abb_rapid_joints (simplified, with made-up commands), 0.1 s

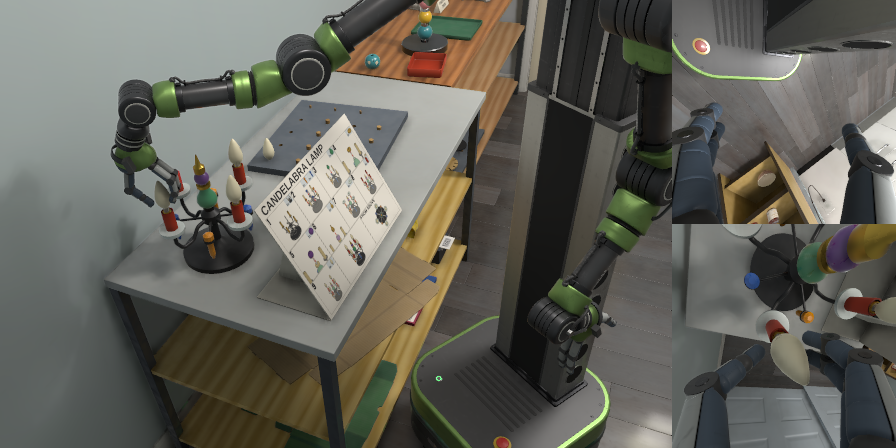R joints 18 54 39 -7 -69 -164, 726 -441 1017, -21 14 -97, -80 54 26, 41, tips 0 -30 145, 12 28 146, -12 28 146. L joints 1 -26 71 -1 -109 -1, 20 222 665, -39 0 -92, -92 0 39, 126, tips 0 75 145, 12 -74 147, -12 -74 147. Torso joints 721. Base. Camera 943 753 1810, -38 -69 -62, -84 53 -7
T_ROB_R: MoveAbsJ [18.5,53.9,38.9,-7.0,-68.5,-163.8], v10, fine, tool0;
T_ROB_R: g_MoveTo 40.8;
T_ROB_R: Set_thumb [0.0,-29.6,144.7];
T_ROB_R: Set_index [11.5,28.2,146.2];
T_ROB_R: Set_middle [-11.5,28.5,146.4];
T_ROB_L: MoveAbsJ [1.0,-25.5,71.3,-0.9,-108.7,-0.8], v10, fine, tool0;
T_ROB_L: g_MoveTo 126.1;
T_ROB_L: Set_thumb [0.0,75.2,145.4];
T_ROB_L: Set_index [11.5,-74.1,146.5];
T_ROB_L: Set_middle [-11.5,-74.1,146.5];
Set_torso [721.4];
Set_base [0.0,0.0,0.0];

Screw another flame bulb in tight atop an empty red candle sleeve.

T_ROB_R: MoveAbsJ [18.6,53.8,39.2,-5.4,-68.1,-167.3], v80, fine, tool0;
T_ROB_R: g_MoveTo 41.2;
T_ROB_R: Set_thumb [0.0,-29.4,144.7];
T_ROB_R: Set_index [11.5,28.3,146.1];
T_ROB_R: Set_middle [-11.5,28.6,146.3];
Set_base [0.1,0.1,0.0];
